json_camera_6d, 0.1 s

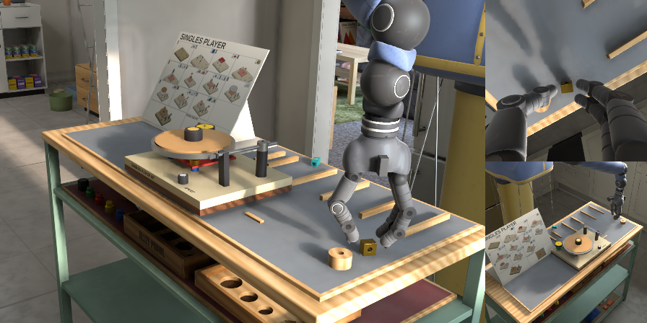R 219 121 1017, -2 94 34, 100 2 2, 33, tips 0 -28 177, 15 27 178, -15 27 179. Base. Camera 500, 3 -94 -33
{"arm": {"position": [0.219, 0.121, 1.017], "rotation": [-0.014, -0.342, 0.940, 1.000, 0.017, 0.021], "gripper": 0.033, "thumb": [0.000, -0.028, 0.177], "index": [0.015, 0.027, 0.178], "middle": [-0.015, 0.027, 0.179]}, "base": [0.000, 0.000, 0.000]}

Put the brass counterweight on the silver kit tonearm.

{"arm": {"position": [0.218, 0.138, 1.022], "rotation": [-0.002, -0.341, 0.940, 1.000, 0.019, 0.009], "gripper": 0.033, "thumb": [0.000, -0.029, 0.177], "index": [0.015, 0.027, 0.178], "middle": [-0.015, 0.027, 0.179]}, "base": [0.000, 0.000, 0.000]}
